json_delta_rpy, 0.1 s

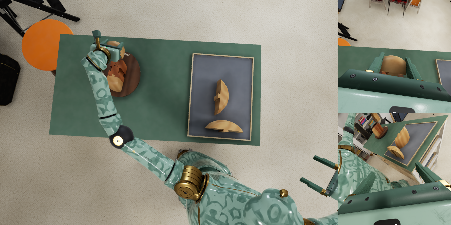R 325 -178 287, 13 84 -52, 89 -33 -31, 110. L 475 772 248, 69 14 -71, 20 -98 0, 56. Base. Camera 206 389 1171, 10 4 -99, 42 -91 1

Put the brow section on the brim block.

{"left": {"position": {"x": 0.7, "y": 0.4, "z": -5.2}, "grip": 0.41}}
